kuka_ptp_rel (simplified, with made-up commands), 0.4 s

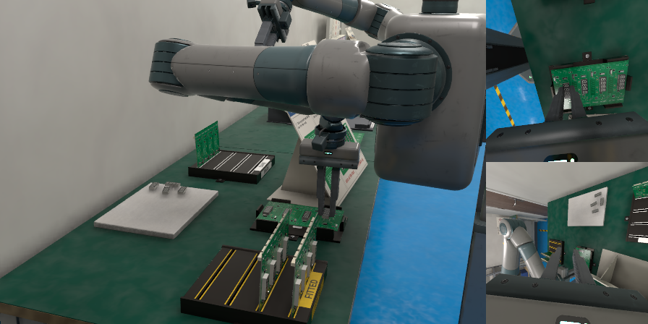R joints 104 64 -84 112 -47 70 48, 510 -200 367, -2 71 -71, 1 -71 -71, 30. L joints 90 -3 -109 139 -109 75 66, 257 -57 51, 1 -8 -100, 98 18 0, 15. Torso joints 666. Base. Camera -68 1005 516, 44 -85 -30, -89 -46 1

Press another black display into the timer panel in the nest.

L: PTP_REL {A1 -1.09, A2 -0.20, A3 -1.06, A4 -0.67, A5 -1.33, A6 0.02, A7 -0.14}
L: GRIP(0.0)
